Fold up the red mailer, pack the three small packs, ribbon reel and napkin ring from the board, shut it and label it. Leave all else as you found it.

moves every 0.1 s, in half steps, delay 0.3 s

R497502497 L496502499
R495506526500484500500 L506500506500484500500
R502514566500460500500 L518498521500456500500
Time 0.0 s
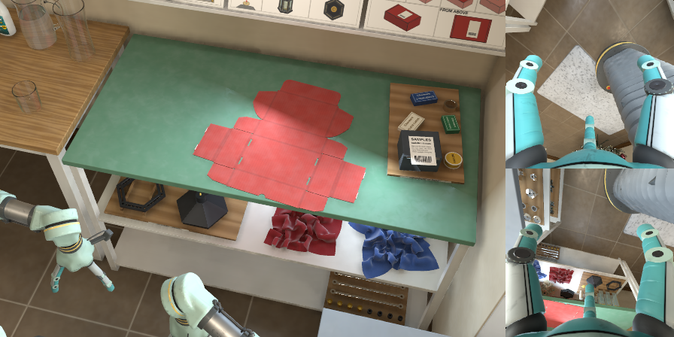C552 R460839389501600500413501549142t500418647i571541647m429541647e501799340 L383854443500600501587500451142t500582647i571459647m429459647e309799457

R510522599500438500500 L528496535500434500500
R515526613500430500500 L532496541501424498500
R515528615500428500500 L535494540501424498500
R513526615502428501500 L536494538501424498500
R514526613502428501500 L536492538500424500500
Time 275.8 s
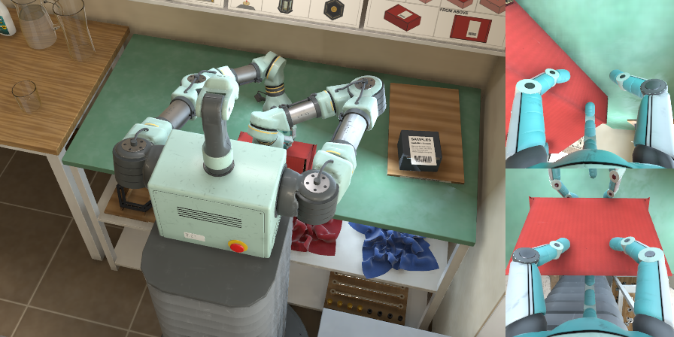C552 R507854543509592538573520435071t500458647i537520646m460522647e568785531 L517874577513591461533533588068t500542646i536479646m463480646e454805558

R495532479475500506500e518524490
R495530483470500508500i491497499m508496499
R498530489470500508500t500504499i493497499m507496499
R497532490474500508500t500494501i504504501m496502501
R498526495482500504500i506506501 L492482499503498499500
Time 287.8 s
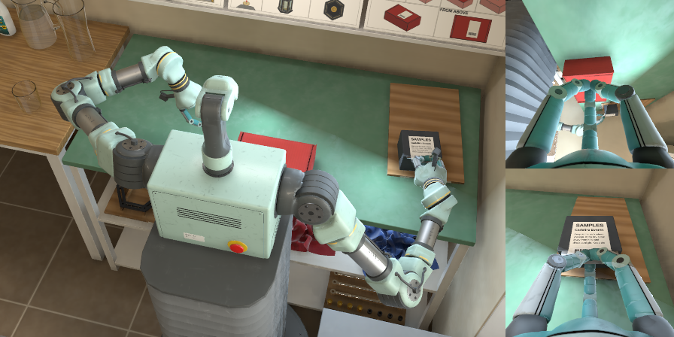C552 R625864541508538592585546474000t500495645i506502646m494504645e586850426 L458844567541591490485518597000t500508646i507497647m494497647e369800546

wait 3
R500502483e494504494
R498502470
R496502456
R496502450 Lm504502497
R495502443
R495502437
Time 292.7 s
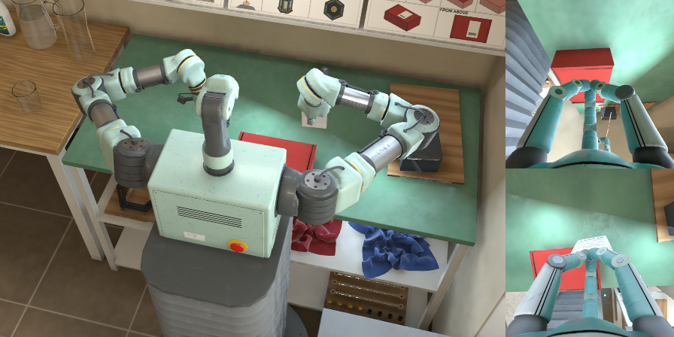C552 R533830559508590543563528428000t500495645i506502646m496505645e592784515 L474847565537592490481518596000t500508646i507497646m494497647e386803555

R451558506490506503500 L562510492499496504500
R479550493t500527480i467483468m529480471 L558510493501496504500
R492536474t500529477i464481463m532478467 L541504493
R492528461t500527480i466483467m529479470e496516501
R490524456t500522485i471485475m524481477e497504501
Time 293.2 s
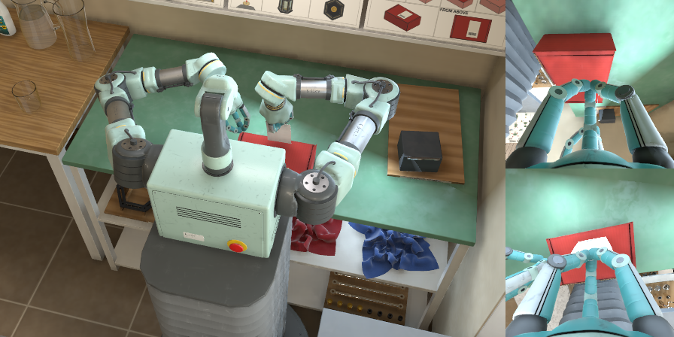C552 R512842559509594532556521420000t500495645i506502646m496505644e575785527 L487850565534593491477518596000t500508646i507497646m494497647e400805560

R488526456t500521486i472486477m523482479e495506502 L499498497500500500500
R489530458e495512502 L498498499
R490536463e492516504 L503500497
R492538468e492514504 L524508491
R495540471e490514503 L548520485
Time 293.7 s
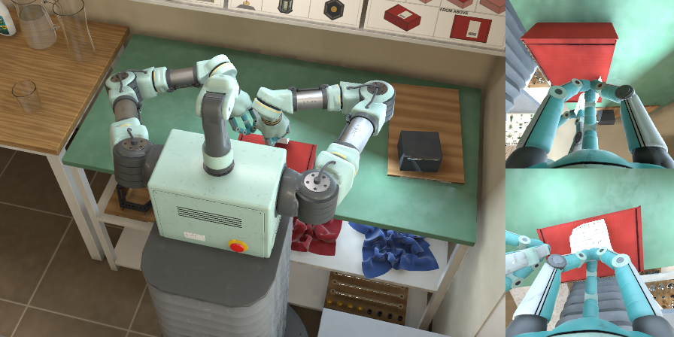C552 R510849551508594532556522420000t500495645i506502646m496506645e574787528 L491851564533594491476517596000t500508646i507497646m494497647e403805560

R497544473e495516502 L564530482
R497542478e492510504 L568532481
R496528486 L566532481
L562532481
L546532484
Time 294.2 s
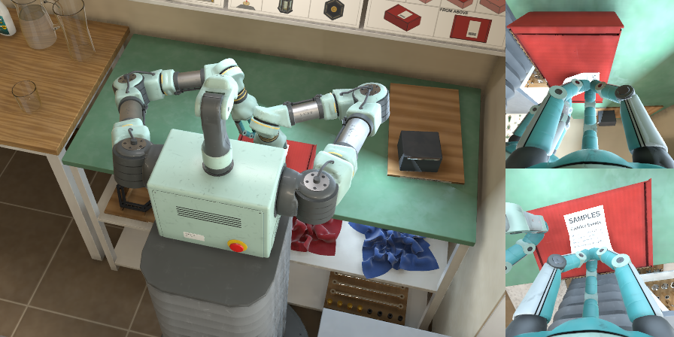C552 R508859544508594532556522420000t500495646i506502646m496506645e571790529 L499855562533594491476517596000t500508646i507497646m494497647e412809561

R499500497t500523484i470485474m524481477 L529530489
Rt500522486i472486477m523482479 L515526495
L508524496
Rt500524483i469484472m526480475 L503524497
Rt500527479i466483467m529479470 L501522498
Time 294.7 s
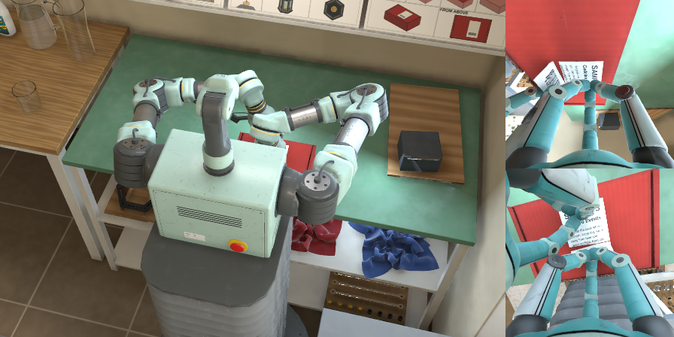C552 R508861543508594532556522420000t500495645i506502646m496506645e571790530 L511863559533594491476517596000t500508646i507497646m494497647e422814560

Rt500530477i464481463m531477466 L501522496t500486492i482512487m519511486
Rt500529477 Lt500475483i469519472m532518470
Lt500470478i464523462m538522459
hold
Lm538522460
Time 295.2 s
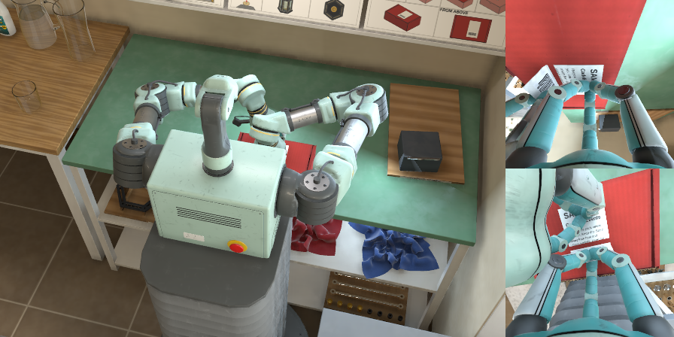C552 R508861543508594532556522420000t500495645i506502646m497506645e571791529 L511865560534594492476517596000t500506644i505496645m494497647e422815560

Rt500523484i470485474m525482476 Li465523463
R499496497t500508495i489494493m510493493
Rt500499500i501500500m499500500 L500520494t500471479i464523463
R499496496t500498500i502501500m498501500
R499494496t500497500i502502500m497501500
Rt500497499i502502499m497501499 L501522492
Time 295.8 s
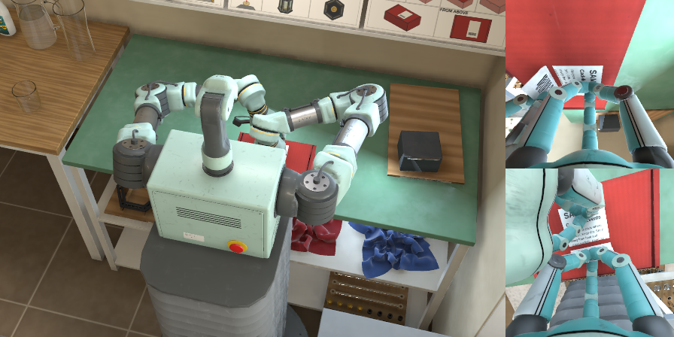C552 R508861543508594532556522420000t500494646i508502646m496507645e571791529 L511866560534594492476517596000t500504644i504496645m494497646e422815560

R500494494t500488500i509506500m487504500
R496492482493500502500t500487501i510507500m484504500
R491492465488500504500t500489501m483504499
R487490453483500505500t500494501m486501499 Lm539523460
R485488446482500504500i502502500m488500498
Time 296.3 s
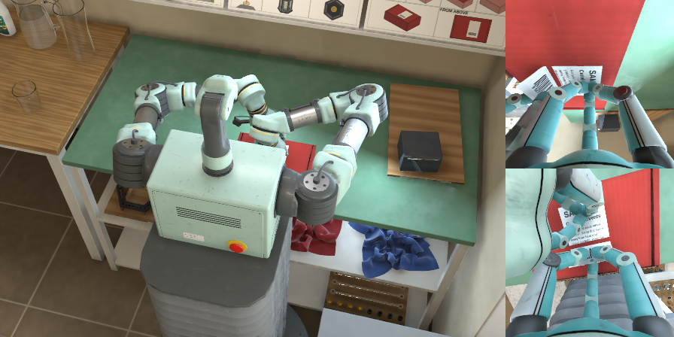C552 R508861542508595531556521420019t500483646i515507646m486513647e571791529 L511866560534594492476517596000t500503644i504494645m494496647e422815560

R485486446482498504500m490501499 Lt500474480m539524459
R488486449482500504500m497501500
R497486459483500505500m505499501
R510478465485500505500m508499501
R529458476490500503500
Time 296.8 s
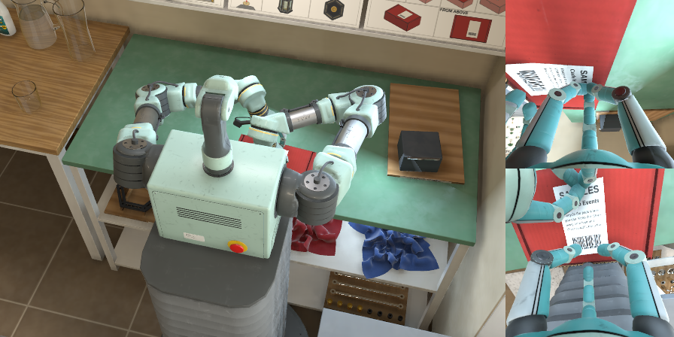C552 R505860531505598519556513418035t500477647i519511646m472513645e570792530 L512866559534594492477517596000t500501643i502492645m494495647e422816560

R544446488
R537456498
hold
R504496499
hold
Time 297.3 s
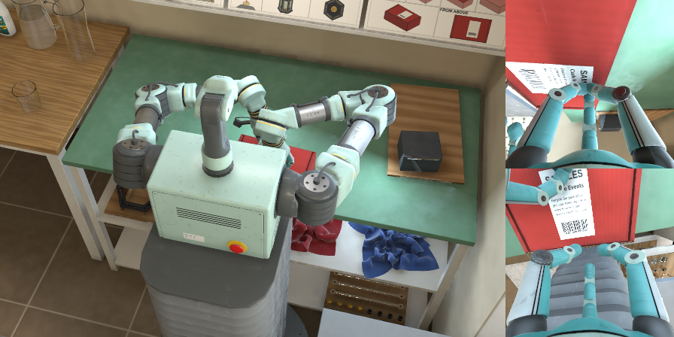C552 R511851526503599512556509417030t500477647i520511646m480512646e578787526 L512866559534594491477517596000t500501643i502492645m494495647e422816560

hold
hold
hold
R502500501
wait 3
R537494534502500507500t500496500i504503500m497502500
R574488566504500514500t500487500i511507500m489506500 L496516499
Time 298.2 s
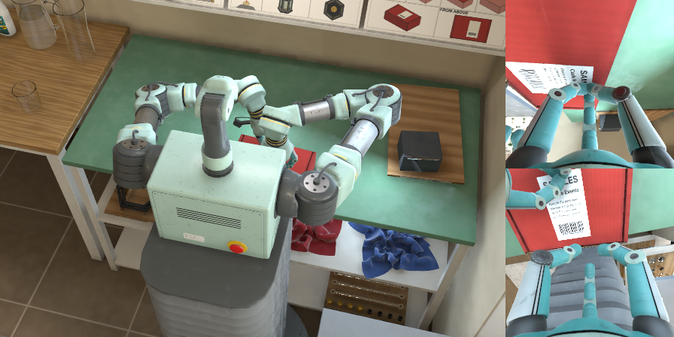C552 R511851526503599512556508417030t500477647i520511646m480512646e579787525 L512866559534594491477517596000t500501643i502492645m494495647e422816560

R609486583505502521500t500479500i518511500m482510500 L496498499
R619486571507500523500i516509500 L496480494
R629486537508500526500i511506500 L490474475
R633484500509500529500 L486474450
R633486464510502531500m498501500 L479486433
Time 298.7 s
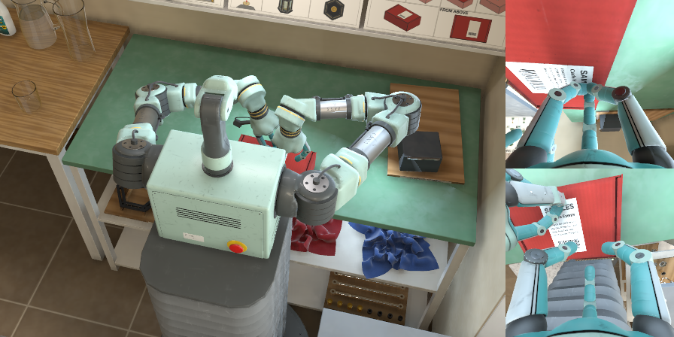C552 R525850538494599514554515417058t500462647i531518647m468518646e598786508 L512866559533594491476517596000t500502644i503493645m494496647e422815560

R632486449510502533500t500499500 L479498431t500472478
R634486456510502537500 L485512452
R629484475510502539500 L491522478
R590488491509502529500 L497528497
R540492499 L497526503t500475481i467523466m537521463
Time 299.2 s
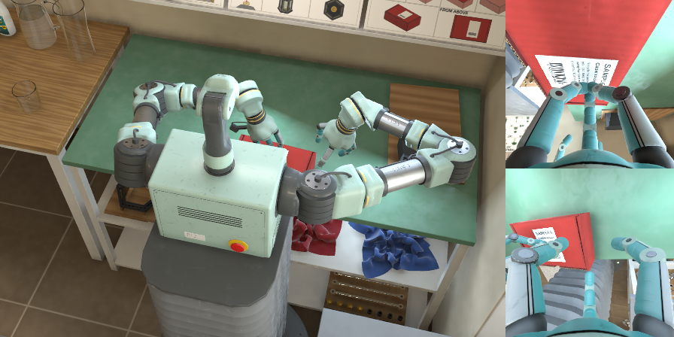C552 R555847535471593520548533419073t500455647i539522646m461522646e619787466 L509863548533594492476517596000t500503645i503494646m494496647e420816559

L497516501t500480486i472519475m532518472
L496512501t500474479i466524463m539522459
L496494501i466525462
L496476494
L487472466t500473479i465526462m540523458
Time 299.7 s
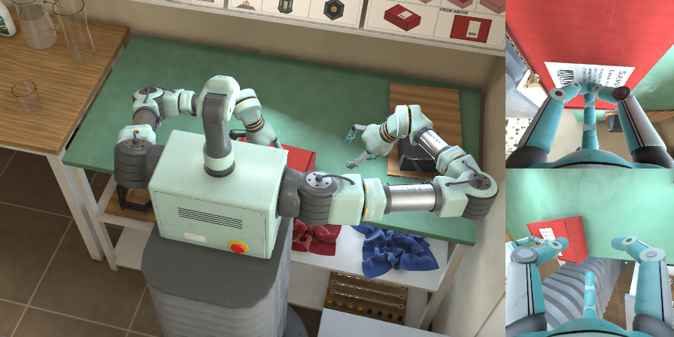C552 R569845533456586525541544420074t500455647i539522646m461522646e620787454 L508866546534594492476517596000t500502644i503493646m493496648e419818558

L478480437i465525462
L478504441
L488518468
L496528492
L498530499
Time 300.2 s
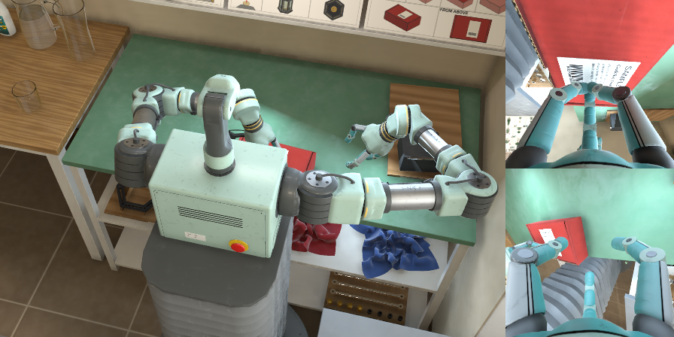C552 R569845534456587525541544420074t500455647i539522646m461522646e620787453 L506863540533594491476517596000t500503644i503494646m493496647e418818558

L497520501
hold
hold
L498516499
hold
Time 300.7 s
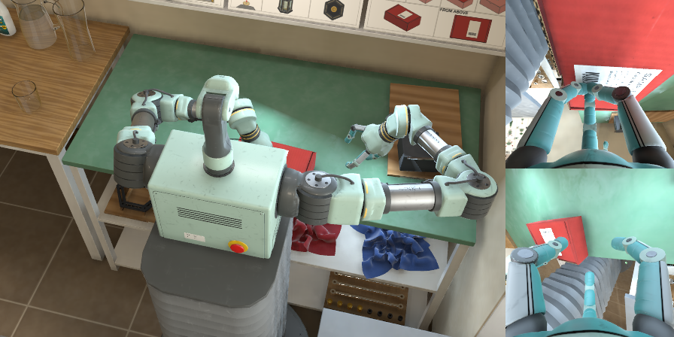C552 R569845533457587525541544420074t500455647i539522646m461522646e620787454 L505866538534594492476517596000t500502644i502493645m493496648e417820557

hold
hold
hold
R496498499
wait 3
L496494499
L491474501499500502500t500475480i466524463m539523459
L478452509501504503500t500491492i481515481m524514478
L460442522504508501500t500524503i513496500m492495498
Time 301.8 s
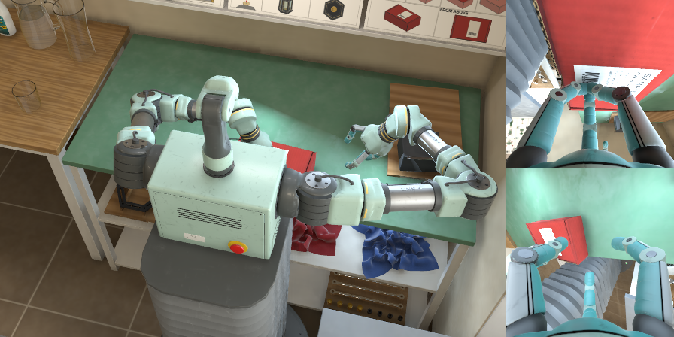C552 R569845533457587525541544420074t500455647i539522646m461522646e620787454 L505866538534594491476517596000t500502644i502493645m493496648e418820557

R495496496500500500500 L434448536506514502500t500551503i543479502m463478500
L413460550506520502500t500548503i541479503m457473500
L402466557506524502500t500536500i539480501m462477501
L399468560506524502500i520490498
L400468561508524503500t500506499
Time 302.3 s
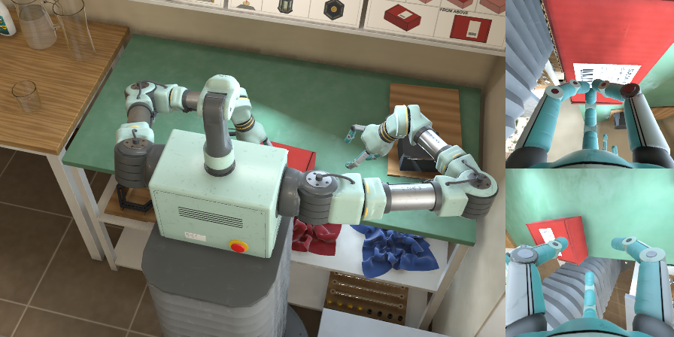C552 R569845533456587525541544420074t500455647i539522646m461522646e620787453 L497857543531595492482515597041t500535648i522486648m478488648e408811560

L400468561508524503500
L400470561507524505500
L399470560507522505500
R498496499 L399470560507522505500
L404470556508522503500
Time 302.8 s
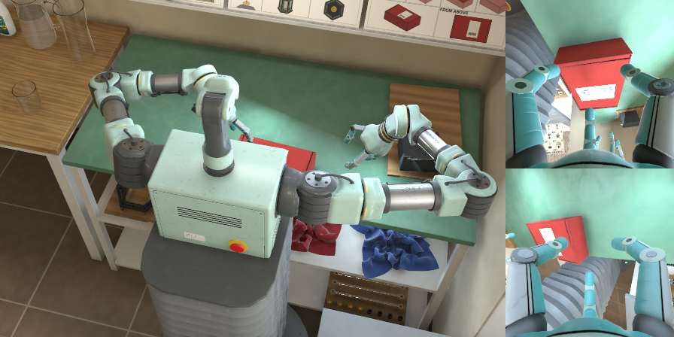C552 R569845533456587525541544420074t500455647i539522646m461522646e620787453 L474850557528596491501509600100t500558647i550471646m450471647e386799556

L434480536504516501500
L469490517
hold
hold
hold
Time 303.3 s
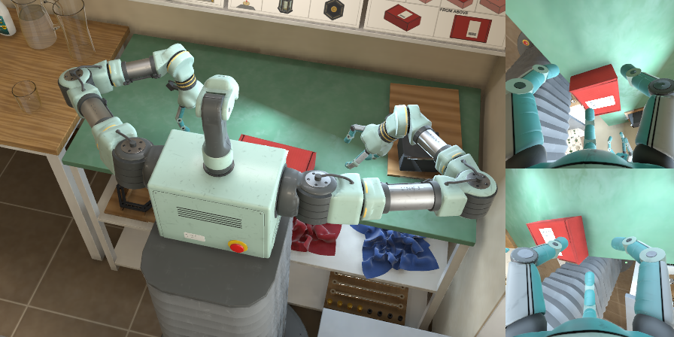C552 R569845533456587525541544420074t500455647i539522646m461522646e620787454 L454845569525596491516505599101t500559647i551471646m449471647e373792550

R499498497
hold
hold
hold
hold
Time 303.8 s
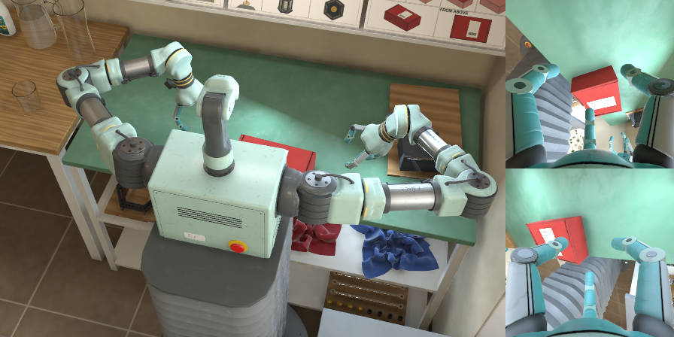C552 R569845533456587525541544420074t500455647i539522646m461522646e620787454 L454845569524597491516505599101t500559647i551471646m449471647e374792551

hold
hold
hold
hold
hold
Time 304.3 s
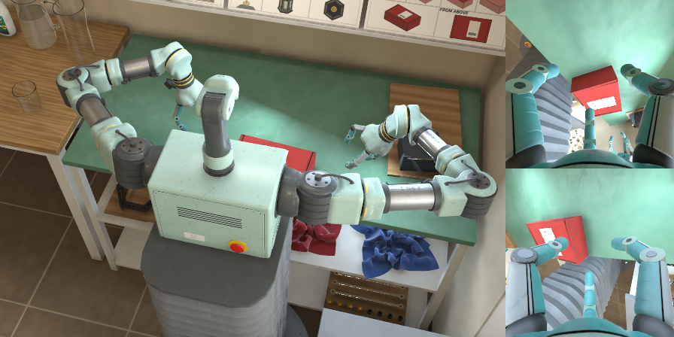C552 R569845533456587525541544420074t500455647i539522646m461522646e620787454 L454845569524597491516505599101t500559647i551471646m449471647e374792551

hold
hold
hold
hold
hold
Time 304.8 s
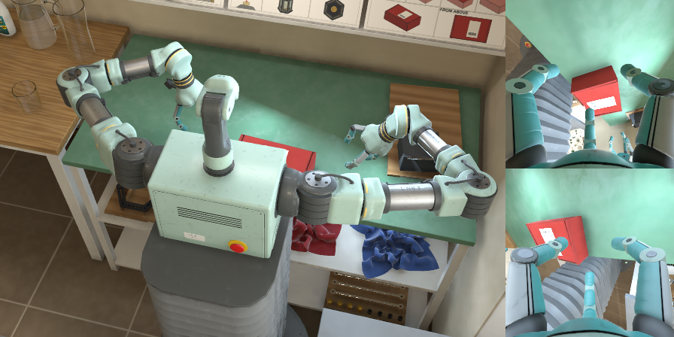C552 R569845533456587525541544420074t500455647i539522646m461522646e620787454 L454845569524597491516505599101t500559647i551471646m449471647e374792551

done
